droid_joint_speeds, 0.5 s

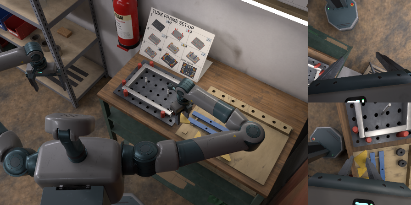R joints 74 81 -70 134 -89 94 16, 399 -414 116, 0 1 -100, 59 -81 0, 49. L joints 115 47 -102 115 -72 89 -114, 524 236 238, 0 0 -100, 0 100 0, 128. Torso joints 708. Base. Camera -451 -288 1510, 57 1 -82, -2 -100 -2

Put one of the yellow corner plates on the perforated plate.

[0.09, -0.36, -0.06, -0.23, -0.04, 0.09, -1.14, 0.70, 0.00, 0.00, 0.00, 0.01, 0.00, 0.00, 0.00, 0.00, 0.001, 0.000, 0.000, 0.000]
